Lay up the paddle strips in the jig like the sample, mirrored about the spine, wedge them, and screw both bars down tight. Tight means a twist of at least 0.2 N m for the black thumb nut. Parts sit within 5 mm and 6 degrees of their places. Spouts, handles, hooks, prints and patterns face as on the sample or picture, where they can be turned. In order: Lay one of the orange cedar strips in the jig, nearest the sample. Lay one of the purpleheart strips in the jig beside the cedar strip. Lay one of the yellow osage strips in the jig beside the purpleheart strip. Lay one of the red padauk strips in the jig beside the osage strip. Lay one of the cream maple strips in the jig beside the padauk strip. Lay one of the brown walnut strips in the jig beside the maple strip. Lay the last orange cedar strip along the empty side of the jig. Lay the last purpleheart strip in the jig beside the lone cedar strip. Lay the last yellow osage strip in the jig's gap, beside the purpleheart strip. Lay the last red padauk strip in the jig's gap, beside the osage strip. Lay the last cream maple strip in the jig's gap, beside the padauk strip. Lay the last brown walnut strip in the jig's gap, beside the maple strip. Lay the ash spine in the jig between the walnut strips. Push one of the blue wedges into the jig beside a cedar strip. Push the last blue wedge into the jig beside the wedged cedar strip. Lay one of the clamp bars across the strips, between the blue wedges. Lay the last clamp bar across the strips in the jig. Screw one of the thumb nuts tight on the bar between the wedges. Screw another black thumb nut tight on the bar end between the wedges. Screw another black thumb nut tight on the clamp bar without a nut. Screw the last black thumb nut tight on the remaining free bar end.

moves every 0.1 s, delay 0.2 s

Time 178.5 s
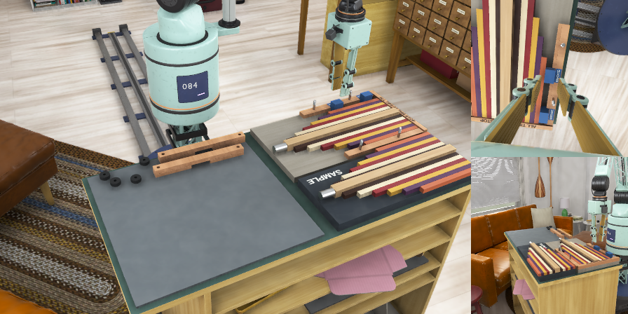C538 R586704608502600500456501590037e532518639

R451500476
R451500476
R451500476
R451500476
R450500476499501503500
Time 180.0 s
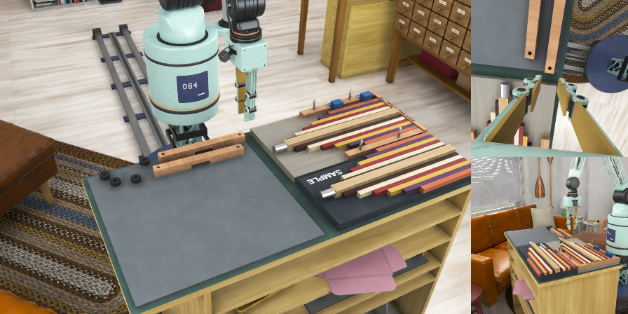C538 R506704571502600500458501591037e485510612

R454511477499501503500
R459519480
R474524486
R488522493
R498514498499500502500
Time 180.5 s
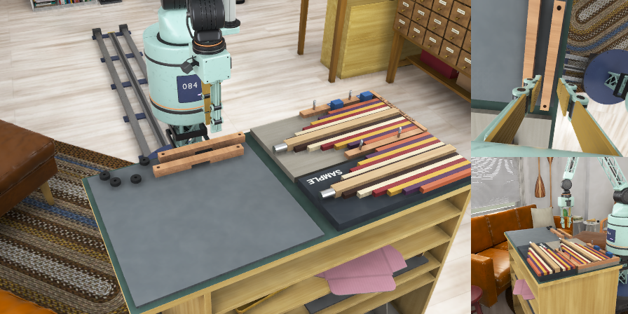C538 R481708559502600500459500591037e470513601

hold
R500500499
hold
hold
hold
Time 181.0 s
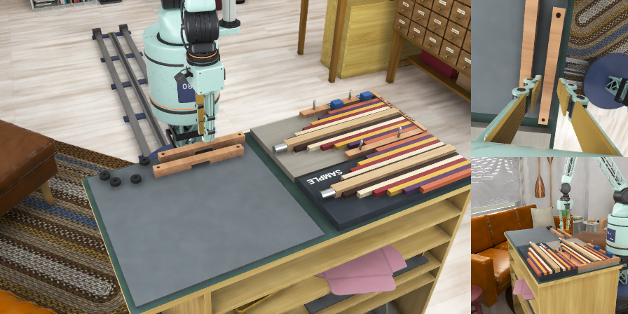C538 R478714558500600500459500591037e470517595

R501509500
R501517500
R500519499
R500514500500500500479
R500508500
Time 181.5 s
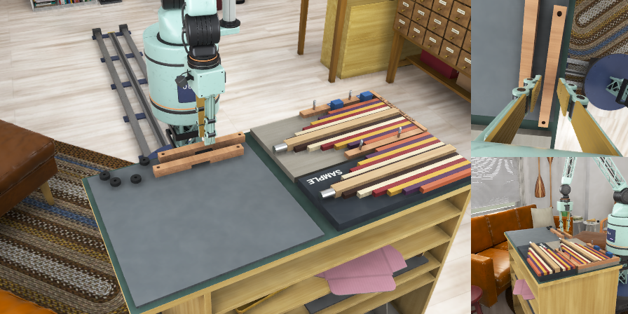C538 R478718558500600500459500591037e471520592

hold
hold
R500500500
hold
hold
